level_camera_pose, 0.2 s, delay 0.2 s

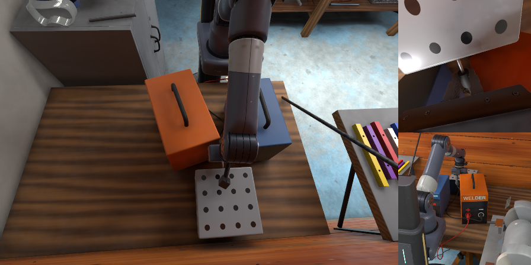R 97 598 177, -2 98 20, -100 -1 -6, 20. Base. Camera 732, 3 91 40, 100 -3 0
R524650294498598520400499494020 B500500500

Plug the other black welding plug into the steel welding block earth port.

R524659294498598519400499494000
